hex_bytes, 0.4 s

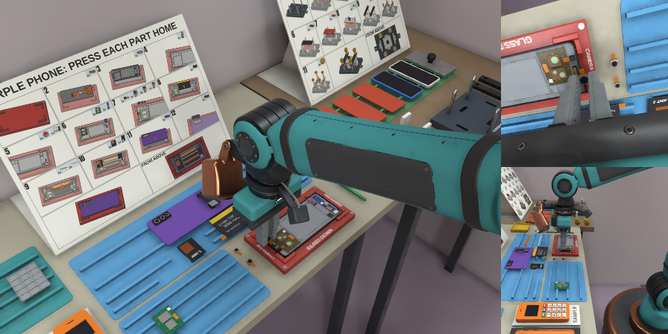R 29 668 552, 0 100 0, -73 0 -68, 11. Camera 702, 0 68 73, 100 0 0

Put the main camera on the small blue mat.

8F5946913800800800EC8
